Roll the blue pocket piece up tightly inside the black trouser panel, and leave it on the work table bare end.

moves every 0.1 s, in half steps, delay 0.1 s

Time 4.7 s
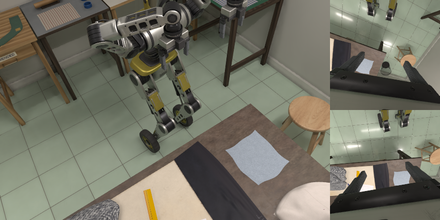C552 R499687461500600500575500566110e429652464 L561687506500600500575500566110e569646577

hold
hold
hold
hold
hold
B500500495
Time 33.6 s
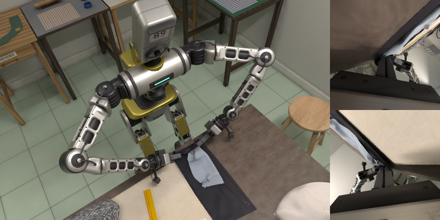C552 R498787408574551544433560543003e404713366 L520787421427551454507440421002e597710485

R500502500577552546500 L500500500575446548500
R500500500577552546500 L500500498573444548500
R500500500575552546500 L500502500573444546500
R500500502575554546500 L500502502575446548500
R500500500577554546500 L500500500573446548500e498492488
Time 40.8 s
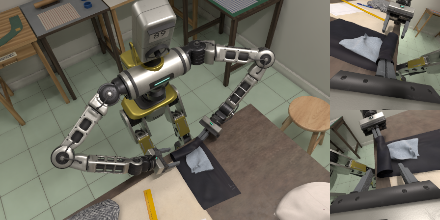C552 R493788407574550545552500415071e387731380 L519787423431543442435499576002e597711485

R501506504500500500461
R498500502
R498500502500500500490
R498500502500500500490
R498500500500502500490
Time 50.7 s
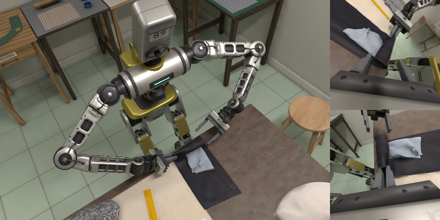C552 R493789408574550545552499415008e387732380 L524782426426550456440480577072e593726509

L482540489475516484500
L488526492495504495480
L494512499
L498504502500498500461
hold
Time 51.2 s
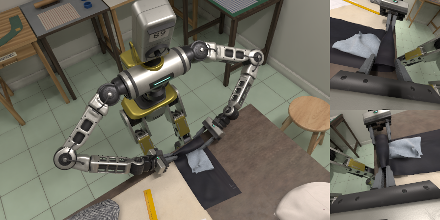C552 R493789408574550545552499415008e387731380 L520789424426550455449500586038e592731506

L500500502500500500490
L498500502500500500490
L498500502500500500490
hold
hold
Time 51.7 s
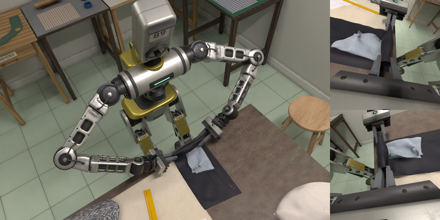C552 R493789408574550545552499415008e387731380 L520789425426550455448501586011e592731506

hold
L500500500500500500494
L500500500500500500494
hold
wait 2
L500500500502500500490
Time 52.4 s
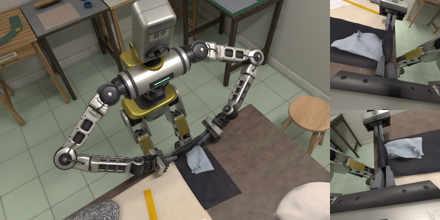C552 R493789408574550545552499415007e387732380 L520789425426550455448501586005e592731507

hold
hold
hold
hold
R500494500520514513500 L502494498518486513500
R500490502543530527500 L502488498541472527500
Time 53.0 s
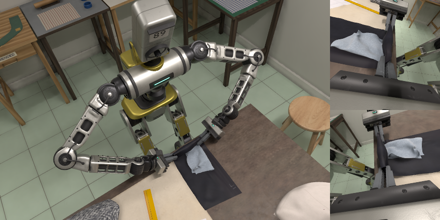C552 R493788408574550545545512412007e387731380 L520788424426550455443488581004e592730506

R502492500561542538500 L502490498561460538500e510480486
R503496495575550546500 L501496494577450544500
R507500491580556551500e517480481 L504500489581444547500
R508500490580556551500e521476478 L504500489581444549500
R507500493580556551500 L505500491581444549500
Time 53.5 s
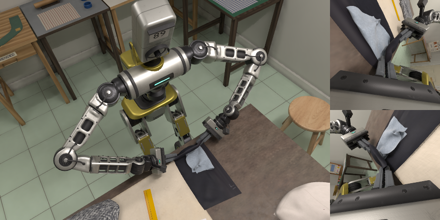C552 R494787407574551545490573432004e390726376 L521787423426550456436427524004e594725501

R505500495582556551500 L505500493583444547500
R504500497582558551500 L503500495583442547500
R502500498581558549500 L500500498581440549500
R500500500581558549500 L500500500581440549500
R500500502581558549500 L500500500581442549500
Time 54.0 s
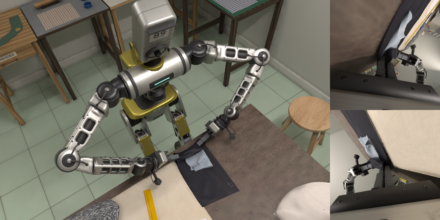C552 R495788406574551544437575519004e394721372 L521787422427551455487425436004e596720496

R500500502580558549500 L500500500580442549500
R498500500581558549500 L500502500580440549500
R500500500581558547500 L500502500580440551500
R500500500581558547500 L500502502580442551500
R500500500581558547500 L500504502582444551500
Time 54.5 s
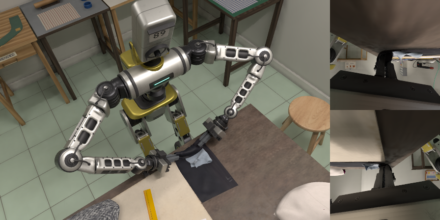C552 R495787406575551542456492589003e398716369 L521787421428551453558507419004e597715492

R500500500581558547500 L500506502582442551500
R500500498583558545500 L500506502580442551500
R498500498583558545500 L501506504580442553500
R498500498583558547500 L501506504582442553500
R500498498583558545500 L500504502580442551500
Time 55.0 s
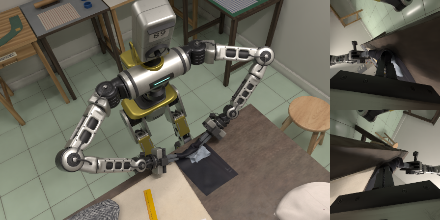C552 R495788406575552541516426565003e401713367 L521787421428551452564574483004e597712488

R500498500583558545500 L500502502578442552500
R498500500580558543500 L500500502576442552500
R496500501575554538500 L500500502568446551500
R496500501570550531500 L499500504559452549500
R496500503566546527500 L499500506555454547500
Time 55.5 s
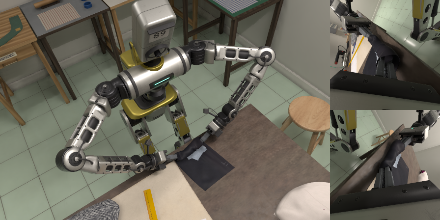C552 R495788406578550539561425474003e401712367 L521787422430549449505576565004e597710486

R495500505565546525500 L497500507555454547500
R495500507567546525500 L497500507555454547500
R497500505567544525495 L497498505553456550500
R497500505567544525500 L497500505553456550500
R497500505565542521500 L497500505551460548500
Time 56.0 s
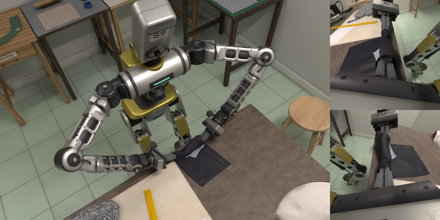C552 R493787408582545534548477415003e399714368 L520787424431544443447523582004e597711487

R498500502547528516500 L499500504536472534500
R498502500528514509500 L500500500521484519500
R500500498511506504500 L500500500510494508500
R500500500502502502500 L500500500
hold
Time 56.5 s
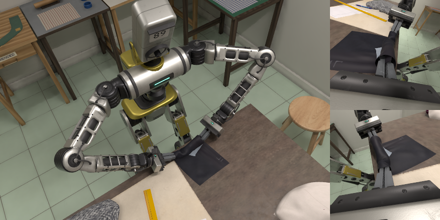C552 R493787408583544534539497408003e399714368 L520787424431543442437503578004e597711486

hold
hold
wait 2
R500500500500500500511
hold
hold
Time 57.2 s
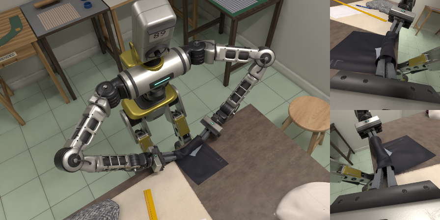C552 R493787408583544534539497408013e399714368 L520787424431543442437504578004e597711486

hold
R500500498498498498500
R495498497483492495500
R489492494467484487500
R478488490452474480500
R471484485439466474500
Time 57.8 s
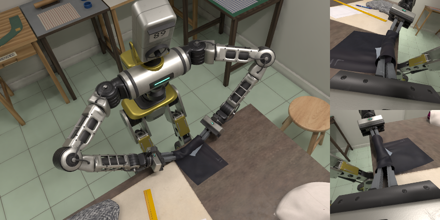C552 R491786407583544534547478414013e396712369 L520787424431543442437504578004e597711486

R469482485428458470500e466476516
R471482487421452467500e463484521
R478480490417448464500e469488520
R487478494414444460500e476492516
R493476495411444456500e471504521
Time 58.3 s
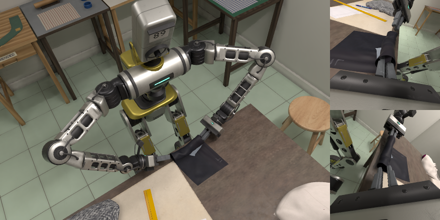C552 R484780403581544539551415489014e387707374 L520787424431543442437504578004e597711486

R495480497411444456500e464518526 Le500500502
R496486499411444456500e468528528
R498494498414446458503e479520518
R500498498414448458500
R502498498413446456500
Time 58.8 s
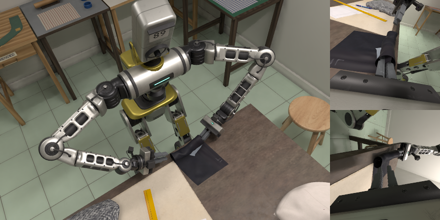C552 R483777402578545543498433575017e380712380 L520787424431543442437504578004e597711486

R502498498415446454500
R501498496415446454500
R502498498415446454500
R502498498417444453504
R502500498417444451500
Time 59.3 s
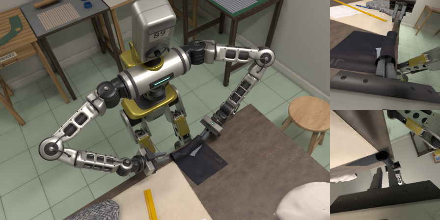C552 R484776402575548546441518579017e380715381 L520787424431543442437504578004e597711486

R500500500417444451516
R502500502419446451500
R505500503419446451512
R507502505419446451500
R511502506418448449513
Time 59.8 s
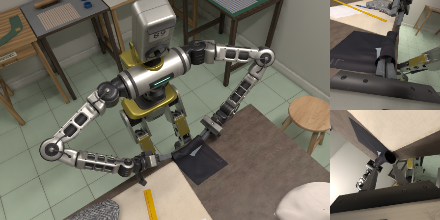C552 R484776402574549546440579511044e380718381 L520787424431543442437504578004e597711486

R515504507420448449500e509512494
R516504509420446451512e513510492
R518504511419446451500
R518506513418448449513
R520508513418446449500
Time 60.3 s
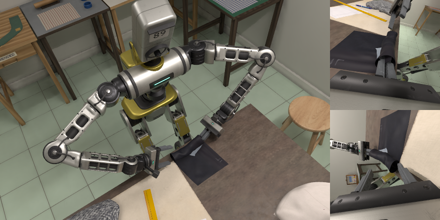C552 R489778405574550545503565424082e382722380 L520787424431543442437504578004e597711486

R520512513419446453500
R522528512425450456500
R523544514436456460500
R520546513461474476500
R516534509486492492476
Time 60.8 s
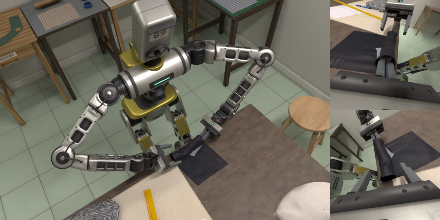C552 R495786409574550545552501415082e388731379 L520787424431543442437504578004e597711486

R507518505
R500506502500500500460
R498500502500500500478
R498500502500500500490
R498500502500500500490
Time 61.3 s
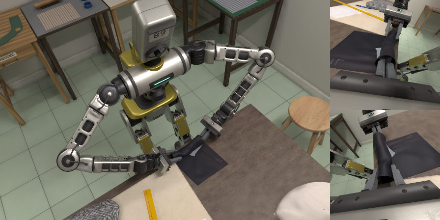C552 R496789410574550545552500415032e389733379 L520787424431543442437504578004e597711486

R498500502502500500490
R498500500500502500490
R500500500500502500490
hold
R500502500500500502493
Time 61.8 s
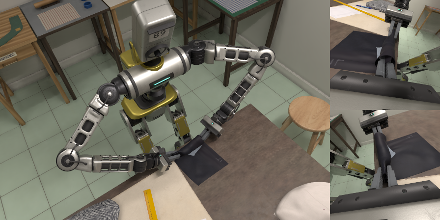C552 R496788410574550545552500414014e389733379 L520787424431543442437504578004e597711486

R500502500500500502493
hold
hold
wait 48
L500500500500500500510
L500500500500500500509
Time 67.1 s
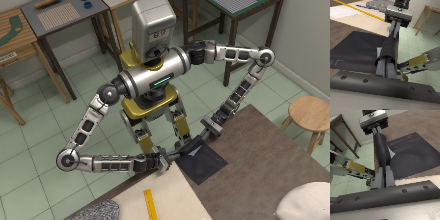C552 R496788410574550545552500414007e389733379 L520787424431543442437504578013e597711486

hold
hold
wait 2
L502498502493504493500
L507496505481512483500
L516490511467520471500e504492534
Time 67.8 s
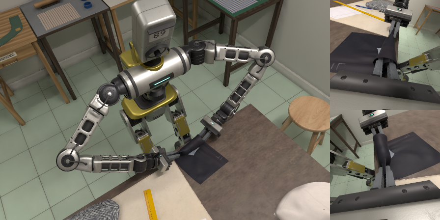C552 R496788410574550545552500414007e389733379 L521787424431544442439510579013e597710488

L528484520455528461500e504488556
L533480525446536455500e500490569
L533480525438544448500e497488565
R500504500 L527480518431552443500e496486549
L516478511427556442500e496490535
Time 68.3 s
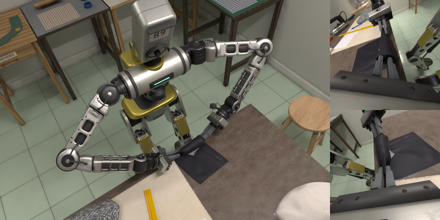C552 R496788410574550545552500414007e389733379 L529782430430544444490572568013e597707504

Re503496495 L509476507423556442500e494502536
L505476503421556443500e489516544
L505484503421556441500e489526541
L504492501423554440500e492518526
L502496500423554442503
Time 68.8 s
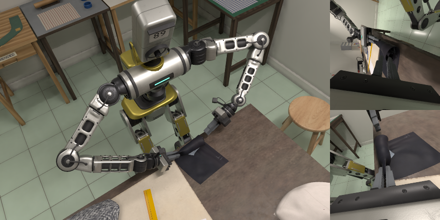C552 R496788410574550545552500414007e389732378 L531777431426544449552585499013e595711514

L500496498421554445500
L502498498419554445500
L504498497419554445500
L502498498420554447500
L501500496420556447500
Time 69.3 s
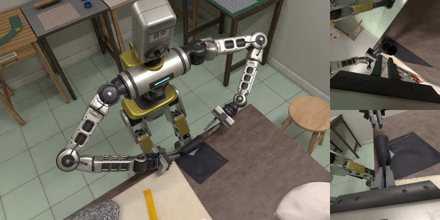C552 R496788410574550545552500414007e389732378 L531776431425546452561519423016e594713515

L502500498420556447504
L500500498420556447500
L500500498420556449512
L500500498419554451500
L498500498417552451513
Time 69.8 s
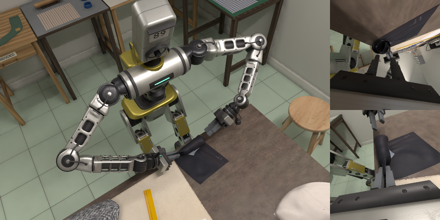C552 R496788410574550545552500414007e389732378 L531776430425549456503436423032e594716515

L496502499419552451500
L495504497418552449512
L493504497418554449500e501502496
L491504495419554451513
L491504493419554451500
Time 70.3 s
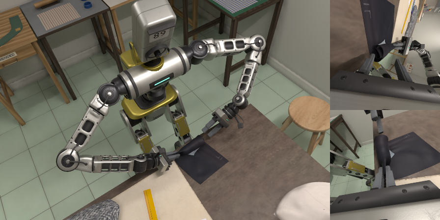C552 R496788410574550545552500414007e389732378 L530776430426550455444417502069e594718514

L491508493420554451512
L491508493420554449500
L486520492423552452500
L480540487428548458500
L479548485446536469500
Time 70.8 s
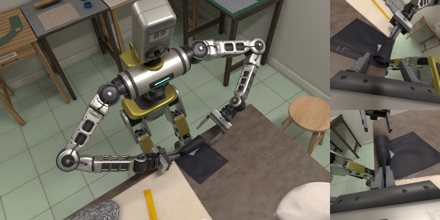C552 R496788410574550545552500414007e389732378 L526780427426550455440479577082e593724511

L482540489475516484500
L487526494493504495477
L494510499500500500500
L498502502502498500463
hold
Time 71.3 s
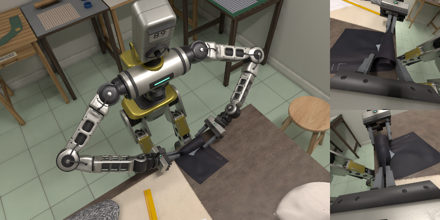C552 R496788410574550545552500414007e389732378 L523788426426550455448500585034e593729508

L498500502500500500490
L498500502500500500490
L500500502500500500490
L500500500500500500490
L500500500500500502497
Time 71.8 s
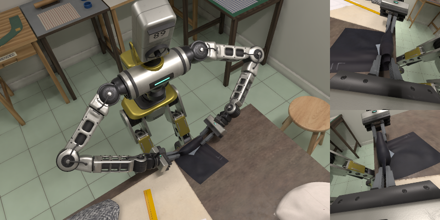C552 R496788410574550545552500414007e389732378 L523788426426550455448500585015e593728509

hold
hold
hold
L500500500500500498494
L500500500500500498494
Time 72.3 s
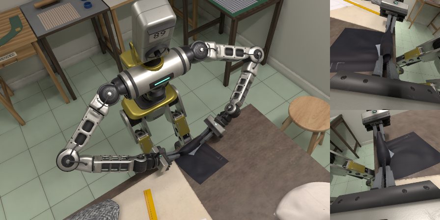C552 R496788410574550545552500414007e389732378 L523788426426550455448500585006e592729509

hold
hold
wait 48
R500496500520512513500 L502500500509496505500
R500490500541528525500 L502498500520488513500
R502492498559542538500 L500496498536476522500
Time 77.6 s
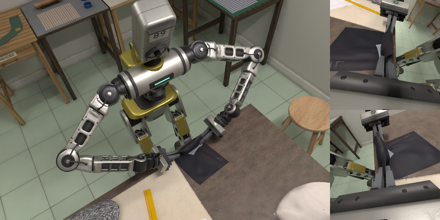C552 R496787410574550545542518411007e390731378 L523788426426550455444492583006e593728508

R503496495573550546500 L502496498552464532500e508482488
R507498493577554548500 L501496496568454539500
R508500490578554550500e519478480 L503498491577448544500
R507500493578554550500e521476480 L503500491579446547500
R505500495578556550500e519478482 L505502491579446547490
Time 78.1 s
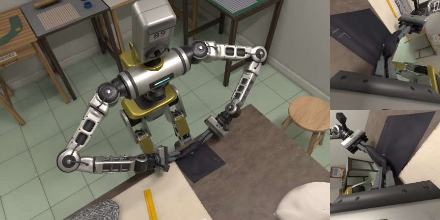C552 R498787408573551545478580444007e394726373 L523787424426551455435430528006e595724504

R504500499580556549500 L503502491579444547500
R502500500579556547500 L501500494581444547500
R502500500577556548500 L500500498579444547500
R502500500578556550500 L500500498579442547500
R500500502580556549500 L500500498579442547500
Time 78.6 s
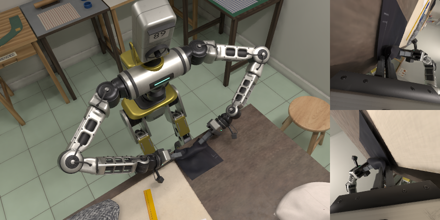C552 R499787408573552544435573522006e399720369 L523787423426551455474418449005e596720498

R498502502579556547500 L500500498579442547500
R498502500577556548500 L500500500577442548500
R500500500577554548500 L502502502577442548500
R500500500579554547500 L500504502580444549500
R498502498579556547500 L500504500580444549500
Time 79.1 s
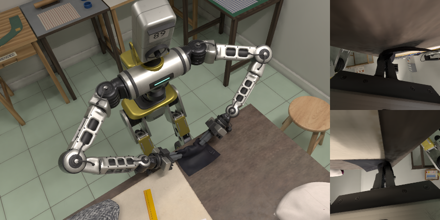C552 R499787408574552544449499586006e402716367 L523786423427551453542479412005e597715494

R498500498577556548500 L500504502580442549500
R500500500577554548490 L501504504580442549500
R500500500579554547500 L503506504580442549500
R498500498579556545500 L502506502578444550500
R498500498579556545500 L500504502578444550500
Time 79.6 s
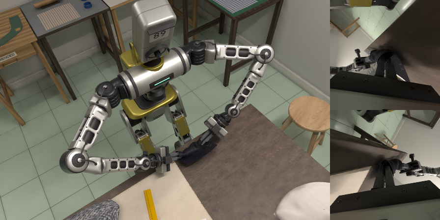C552 R499787408574552544512426567005e405713366 L523787423429551452569561462005e597710490

R498498498579556545500 L500502502578442552500
R496500501580558543500 L501502504576442554500
R494500503582560541500 L499500504574442554500
R493500505584560538500 L499500504573442556500e501502508
R493500507586560538500 L497500509571440561500
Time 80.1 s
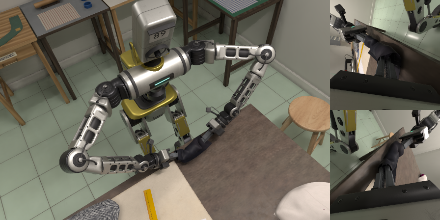C552 R497787408576549542561423480005e404713366 L523787423430550450525584548005e597708488

R495500505587558536500 L498500511570440563500
R494500503583554532500 L497500509567442561500
R496502501559538524500 L499500506560450555500
R498502500531518515500 L499500504549462546500
R498502500512506508500 L500500502531476529500
